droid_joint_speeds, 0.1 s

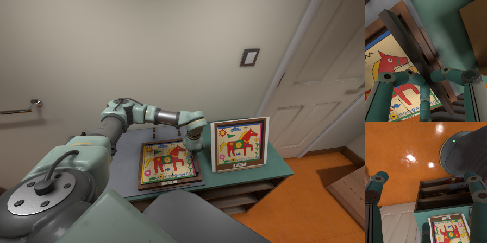R joints 115 85 -83 136 -120 142 90, 266 -383 1098, 0 0 -100, 0 100 0, 142, tips 0 -82 147, 71 41 147, -71 41 147. L joints 69 43 -86 112 -145 105 -14, 456 210 837, 6 5 -100, 65 -76 1, 8, tips 0 17 132, 7 -6 130, -7 -7 130. Torso joints 376. Base. Camera 96 43 1417, 63 39 -68, 52 -85 0

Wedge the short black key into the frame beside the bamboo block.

[0.00, 0.00, 0.00, 0.00, 0.00, 0.00, 0.00, 0.00, 0.000, 0.000, 0.000, 0.000, 0.000, 0.000, 0.000, 0.000, 0.000, -0.07, -0.02, -0.03, -0.01, -0.06, -0.05, 0.05, 1.00, 0.000, 0.000, 0.000, 0.000, 0.000, 0.000, 0.000, 0.000, 0.000, 0.000, 0.000, 0.000, 0.00]
